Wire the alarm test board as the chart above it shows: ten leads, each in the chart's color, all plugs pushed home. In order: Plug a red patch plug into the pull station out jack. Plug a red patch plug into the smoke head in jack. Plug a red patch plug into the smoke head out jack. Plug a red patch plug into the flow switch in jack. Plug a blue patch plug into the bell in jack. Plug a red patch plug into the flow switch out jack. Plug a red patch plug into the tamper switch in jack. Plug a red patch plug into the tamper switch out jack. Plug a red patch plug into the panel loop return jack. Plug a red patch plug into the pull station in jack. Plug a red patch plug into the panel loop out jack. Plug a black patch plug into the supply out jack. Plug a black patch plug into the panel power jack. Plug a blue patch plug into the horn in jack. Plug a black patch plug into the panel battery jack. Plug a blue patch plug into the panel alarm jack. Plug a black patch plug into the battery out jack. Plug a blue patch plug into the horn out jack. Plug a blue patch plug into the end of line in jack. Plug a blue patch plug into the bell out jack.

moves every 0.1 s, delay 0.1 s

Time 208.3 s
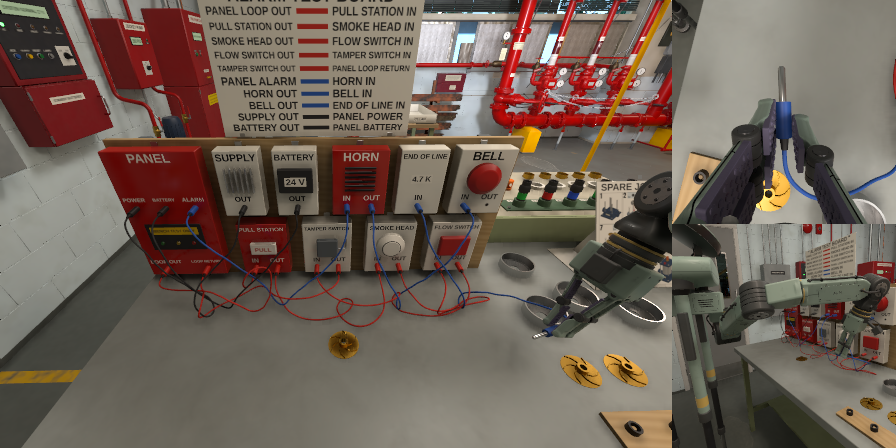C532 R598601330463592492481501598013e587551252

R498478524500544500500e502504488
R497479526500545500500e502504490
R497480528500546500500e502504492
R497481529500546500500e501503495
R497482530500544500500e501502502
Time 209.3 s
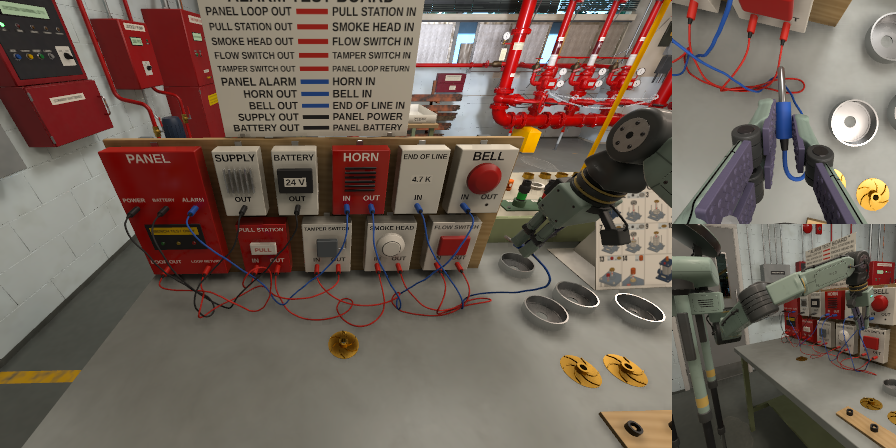C532 R595580365495593536599500511013e586552258

R497491550500515500500e488503553
R498495542e488506545
R499499529500502499500
R500500515
R500500505
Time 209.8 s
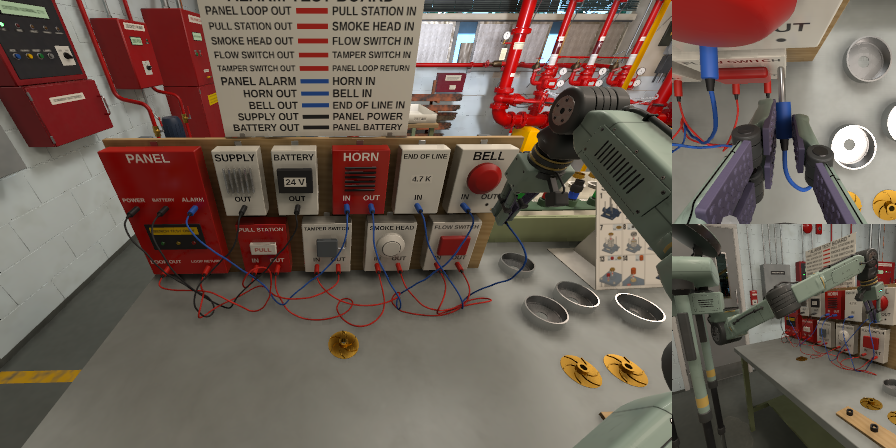C532 R594577383501593536600500498013e581552277

hold
hold
R500500504501500500500
R500500508501501500500
R499500510
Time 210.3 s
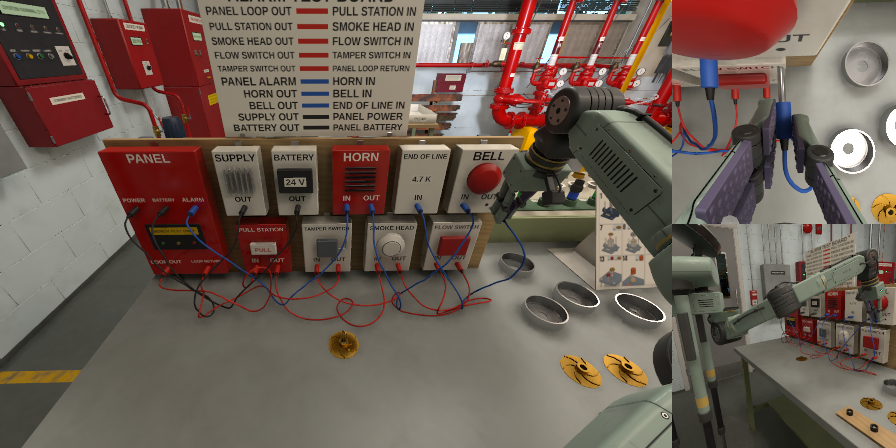C532 R594577385501593537600500497013e580553279

R499500510
R500500509503500500500
R500500508507499500500
R500501505514498500500
R500500502520497500500
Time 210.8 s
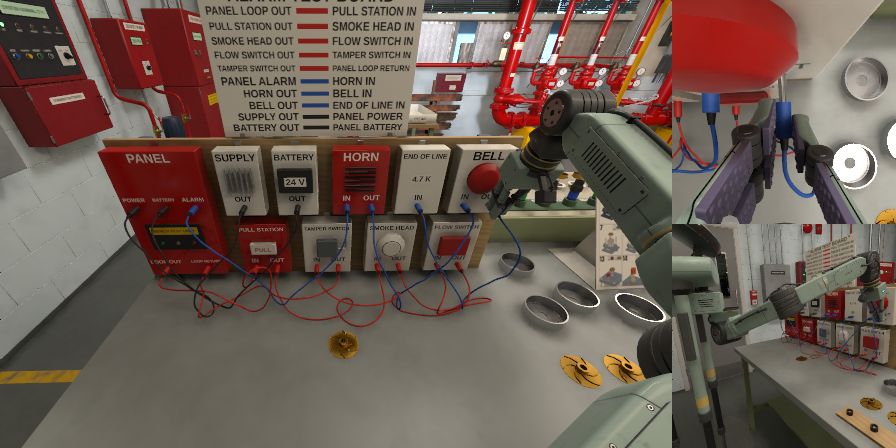C532 R594577390501589546600500498013e582555278

R500500500524497500500e524526455
R500500500524497501500
R499501500522498501500
R498501501519498501500
R497501506512499500500e505517488
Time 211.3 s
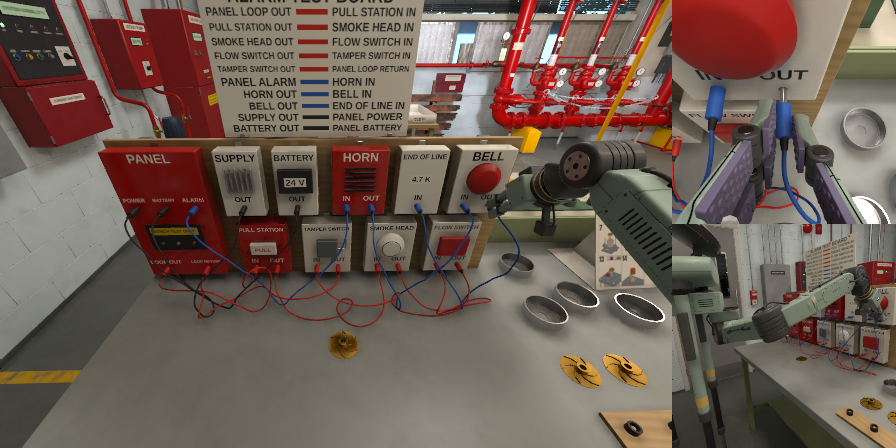C532 R594578389499564577600500501013e591571258

R497501511e500504504
R497502515e498499513
R498502518e497499516
R498502515
hold
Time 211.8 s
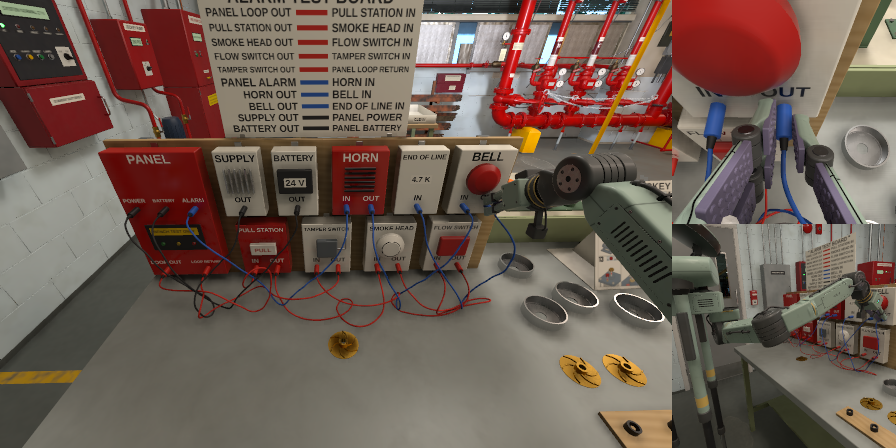C532 R594577394500562579600499501013e591570261

R498502507501499501500
hold
hold
R498501505501499500511
R499501503
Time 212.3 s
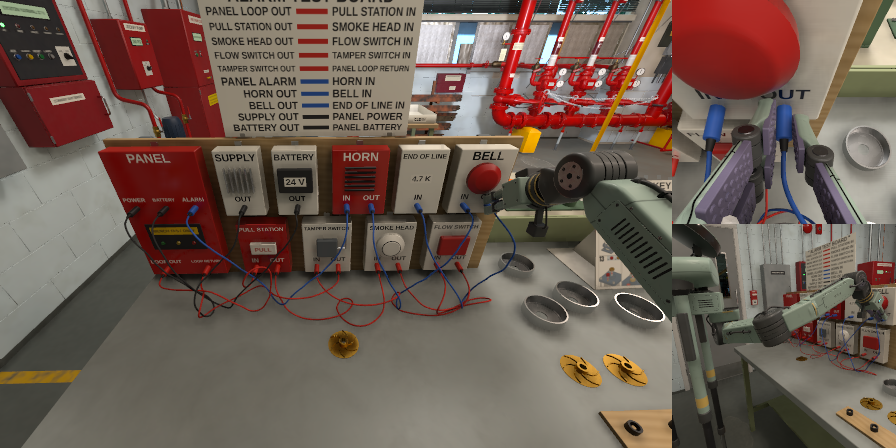C532 R594577394499562579600500502014e591571261

R500501500
R501500496
R499497486
R494494473
R484493459497501500500e503492465
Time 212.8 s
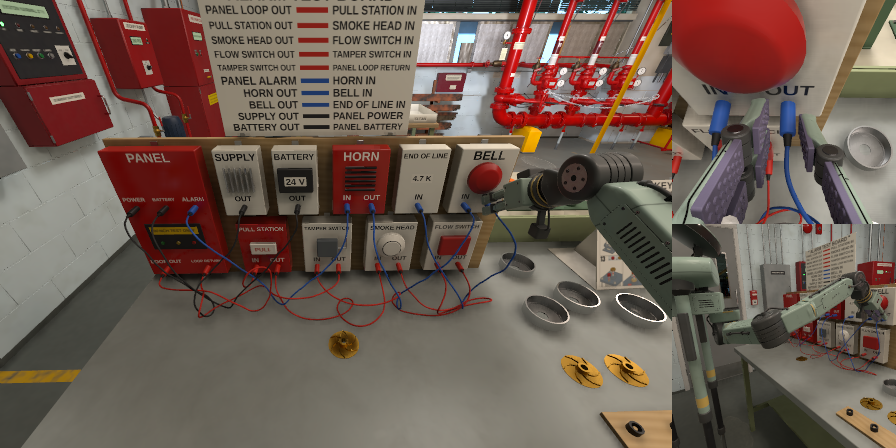C532 R593576389498561579600500502024e592571255

R472496450494500500500e501486459
R459502446491500500500e498482460
R453508448489500500526e496483466
R447512450488499500500e495484471
R445515452489499500500e494484475
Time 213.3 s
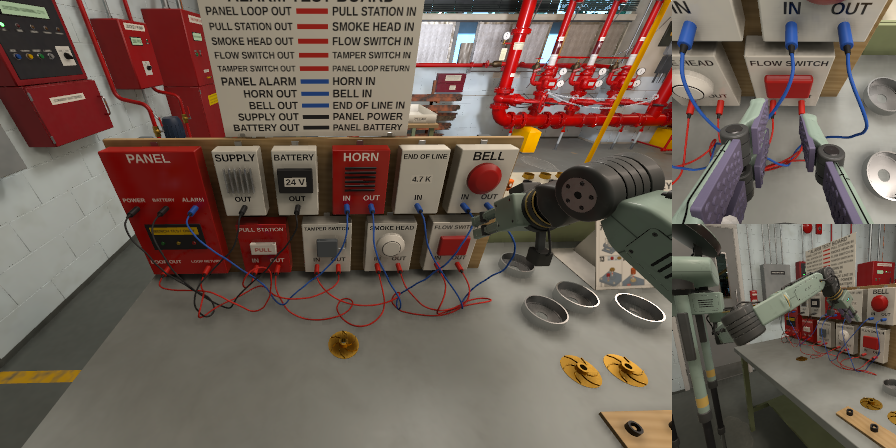C532 R575577365499570571600499501028e591565239

R444517456489500501500e493482483
R443518459488500500500e493480491
R443519464487499500500e493478500
R447519469487499500500e493477508
R457516480490500501500
